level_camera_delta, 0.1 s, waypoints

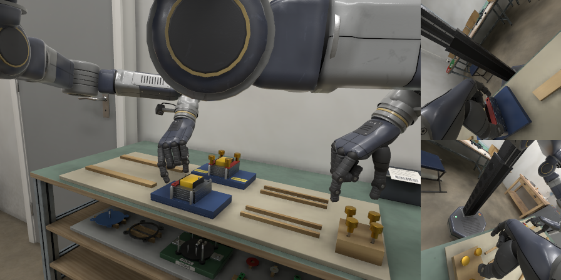R 274 199 465, 0 100 0, -98 0 -21, 46, tips 15 5 124, 15 88 125, 6 44 74, -10 40 66, -22 39 59. L -77 250 671, 20 97 -11, 47 0 88, 46, tips 15 -5 124, 15 -89 125, 6 -43 74, -10 -40 66, -21 -39 60. Base. Camera 329, 1 23 97, 100 -4 0

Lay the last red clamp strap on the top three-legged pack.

R500500500499501500499t500500500i500500500m500500501r500500500l501500500 L498473501506500512501t500501500i500501500m500500500l500500500 B500500500
